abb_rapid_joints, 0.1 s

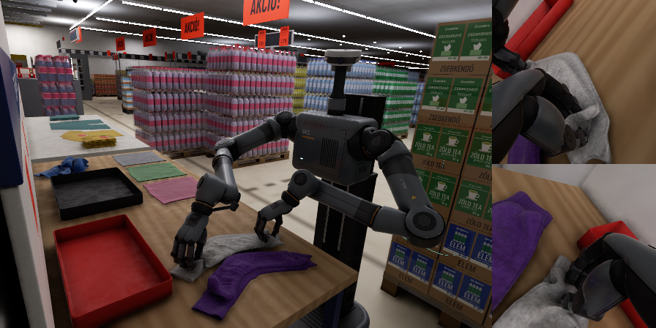R joints 62 31 -69 81 41 -51 46, 685 21 24, 6 3 -100, 90 44 6, 18, tips 17 30 123, 25 64 124, 6 64 124, -14 64 121. L joints 27 52 -63 140 15 -77 60, 405 37 25, 0 0 -100, -90 44 0, 20, tips 17 -28 124, 25 -65 124, 6 -65 124, -14 -65 121. Torso joints 590. Base. Camera 1026 654 537, -61 -74 -29, -78 63 4
T_ROB_R: MoveAbsJ [62.0,31.4,-69.4,81.3,41.4,-50.8,45.9], vmax, fine, tool0;
T_ROB_R: g_MoveTo 18.1;
T_ROB_R: Set_thumb [16.8,29.6,123.4];
T_ROB_R: Set_index [25.1,64.1,124.4];
T_ROB_R: Set_middle [5.6,64.2,124.4];
T_ROB_R: Set_ring [-14.1,64.0,120.9];
T_ROB_L: MoveAbsJ [27.1,52.1,-63.5,140.4,14.7,-76.6,59.5], vmax, fine, tool0;
T_ROB_L: g_MoveTo 19.9;
T_ROB_L: Set_thumb [16.6,-28.5,123.6];
T_ROB_L: Set_index [25.1,-64.8,124.3];
T_ROB_L: Set_middle [5.6,-64.9,124.5];
T_ROB_L: Set_ring [-14.2,-65.3,121.1];
Set_torso [589.7];
Set_base [0.0,0.0,0.0];

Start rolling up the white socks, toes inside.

T_ROB_R: MoveAbsJ [63.6,30.8,-70.5,79.6,43.9,-50.9,45.1], vmax, fine, tool0;
T_ROB_R: g_MoveTo 27.2;
T_ROB_R: Set_thumb [16.7,25.4,123.4];
T_ROB_R: Set_index [25.6,68.4,124.5];
T_ROB_R: Set_middle [5.6,68.4,124.4];
T_ROB_R: Set_ring [-14.6,68.1,120.9];
T_ROB_L: MoveAbsJ [26.8,52.3,-63.7,140.7,14.4,-76.5,59.6], vmax, fine, tool0;
T_ROB_L: g_MoveTo 27.4;
T_ROB_L: Set_thumb [16.6,-24.8,123.6];
T_ROB_L: Set_index [25.6,-68.5,124.4];
T_ROB_L: Set_middle [5.6,-68.6,124.5];
T_ROB_L: Set_ring [-14.7,-68.9,121.1];
Set_torso [590.7];
